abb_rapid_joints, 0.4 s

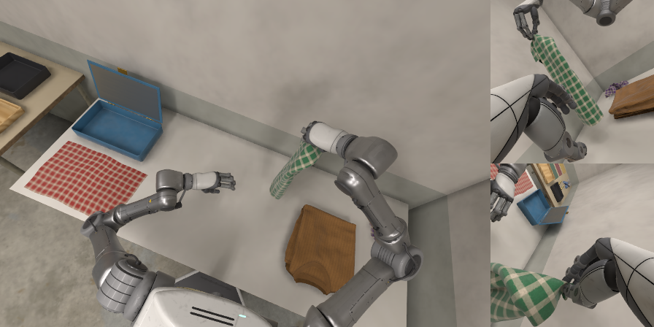R joints 85 54 -31 109 85 -80 -16, 647 -100 1391, 58 0 -82, 14 98 10, 0, tips 18 46 133, 26 60 136, 7 59 135, -11 54 132. L joints 14 47 -12 144 65 -50 1, 499 122 1082, 31 -53 -79, -39 68 -62, 59, tips 12 -14 134, 25 -89 135, 7 -89 135, -12 -89 131. Torso joints 755. Base. Camera 151 30 1982, 48 5 -87, 35 -93 14
T_ROB_R: MoveAbsJ [85.2,53.7,-30.9,109.4,85.0,-80.1,-15.9], vmax, fine, tool0;
T_ROB_R: g_MoveTo 0.0;
T_ROB_R: Set_thumb [18.0,46.2,132.7];
T_ROB_R: Set_index [26.1,60.0,135.5];
T_ROB_R: Set_middle [6.9,59.1,135.3];
T_ROB_R: Set_ring [-11.1,53.7,131.6];
T_ROB_L: MoveAbsJ [14.5,46.8,-12.4,144.3,65.3,-50.3,1.1], vmax, fine, tool0;
T_ROB_L: g_MoveTo 58.8;
T_ROB_L: Set_thumb [12.5,-13.6,134.1];
T_ROB_L: Set_index [25.0,-88.6,135.2];
T_ROB_L: Set_middle [6.7,-88.5,135.5];
T_ROB_L: Set_ring [-11.6,-89.0,131.2];
Set_torso [754.7];
Set_base [0.0,0.0,0.0];

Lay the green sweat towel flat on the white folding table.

T_ROB_R: MoveAbsJ [85.0,53.7,-30.8,109.2,85.1,-80.1,-16.2], vmax, fine, tool0;
T_ROB_R: Set_thumb [19.0,60.4,127.4];
T_ROB_R: Set_index [23.3,49.0,130.8];
T_ROB_R: Set_middle [6.5,53.5,132.9];
T_ROB_L: MoveAbsJ [14.7,46.7,-12.7,144.2,65.1,-50.5,1.2], vmax, fine, tool0;
T_ROB_L: g_MoveTo 59.1;
T_ROB_L: Set_thumb [12.6,-13.3,134.1];
T_ROB_L: Set_index [25.0,-88.8,135.2];
T_ROB_L: Set_middle [6.6,-88.7,135.5];
T_ROB_L: Set_ring [-11.5,-88.5,131.3];
Set_base [-44.4,91.7,-0.2];
